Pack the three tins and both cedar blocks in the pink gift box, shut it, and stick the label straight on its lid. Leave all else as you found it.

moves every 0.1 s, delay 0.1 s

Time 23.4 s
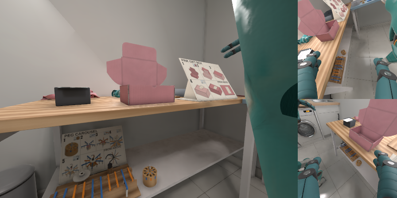C506 R565468331417551520516488598126t500425646i512574647m488574647e625488266 L443474268554555564554536424126t500575645i512426647m488426647e382507206 E457505

hold
R500498500 L500498500
R500494500e499504509 L500493500e498490495
R501488499e497504514 L500487500e497482491
R501482499e498498515 L501482500e498478491
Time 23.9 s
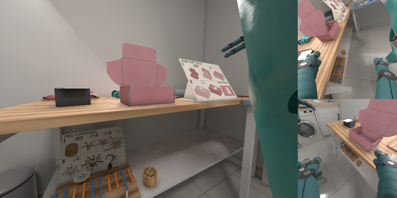C506 R565468331416551520516488598126t500425646i512574647m488574647e625492269 L443474268554555564554536424126t500575645i512426647m488426647e381506204 E457505

R500477500501500500500e498492515 L500478499501500501500e498474493
R500474500e499488515 L500473499e498471495
R500475500e499486513 L500475500e499473496
R500479500e499487509 L500479500e501477494
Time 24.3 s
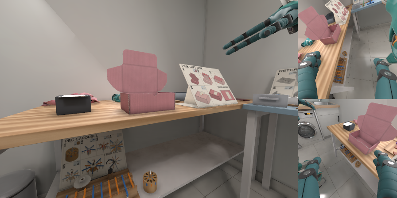C506 R566466330416551520516488598126t500425646i512574647m488574647e625495275 L444471267554555564553537424126t500575645i512426647m488426647e381502201 E457505

R500481500500500501500e499488507 L500481500e502479493
R500480499e499487507 L500479500e502477493
R501479499e499485508 L500479499e502477493
R501479499e499485509 L501479499e503476493
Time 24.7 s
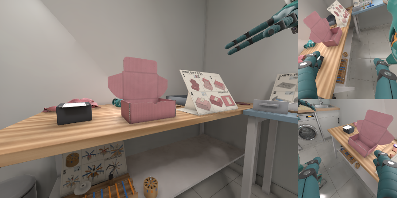C506 R567466329416550520516488598126t500425646i512574647m488574647e625499278 L445472266554555564553537424126t500575645i512426647m488426647e383502197 E457505

R500479500501500500500e499485508 L501479500e504476492
R500480500e499485507 L500479500501500501500e505476491
R500479499e499485508 L500479499e505477490
R501479499e499485509 L500479499e505476490
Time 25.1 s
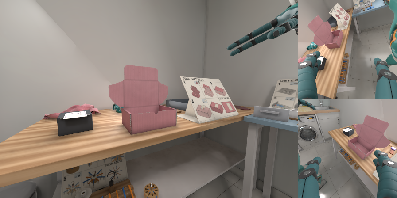C506 R568468328416550521516487598126t500425646i512574647m488574647e625504280 L446473264553554565553538424126t500575645i512426647m488426647e386502192 E457505

R501481500e499486508 L500481500e506477489
R500483501e499486508 L500483500e508479488
R499484500e498487509 L500485500e509479486
R499487501499500499500e497489508 L499489501499500499500e510482484
